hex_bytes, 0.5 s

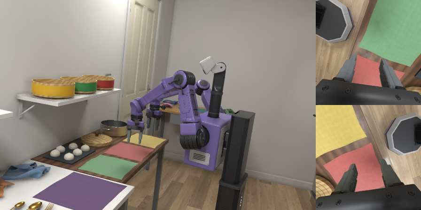R 21 499 1880, 0 100 0, 84 0 -54, 54. L -77 520 1618, 0 100 -1, -100 0 9, 54. Base. Camera 1457, 2 18 98, 99 -11 0

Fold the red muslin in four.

84480FA377F880053277C54C6DE9587FF801A3377C800800800
